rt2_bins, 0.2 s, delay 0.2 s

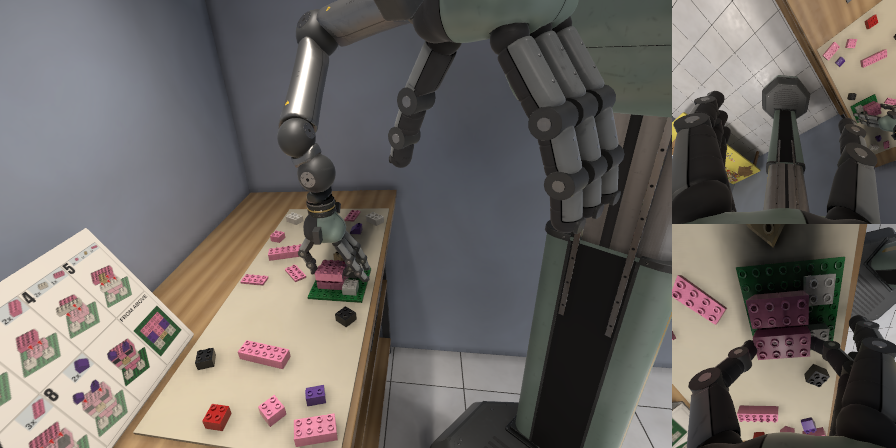R 289 -409 64, 0 0 -100, -62 78 0, 56, tips 0 -39 144, 23 79 145, 0 35 147, -23 84 143. L 440 51 452, 0 0 -100, 0 -100 0, 126, tips 0 76 145, 23 -74 147, 0 -74 147, -23 -74 147. Base. Camera 673 204 555, -50 -73 -46, -79 60 -11

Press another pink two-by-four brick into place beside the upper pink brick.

0 126 127 127 128 128 128 171 128 128 128 128 128 128 128 128 128 128 128 128 128 128 128 128 128 128 0 128 128 128 128 128 128 128 128 128 128 128 128 128 128 128
